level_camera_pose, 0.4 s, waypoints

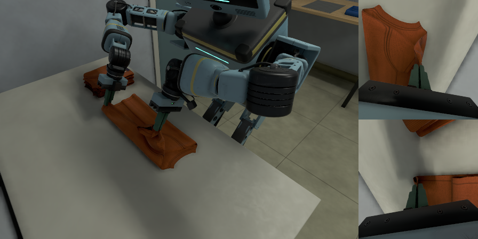R -312 597 761, -35 89 -31, 66 47 59, 2. L -75 543 555, -37 88 -31, -66 -48 -58, 2. Base. Camera 1443, 0 67 74, 100 0 0
R422649440465589469566547559002 L481636389463588469434452442002 B500500500

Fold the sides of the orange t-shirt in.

R424651442458583463562556555001 L487642394457582463438443446000
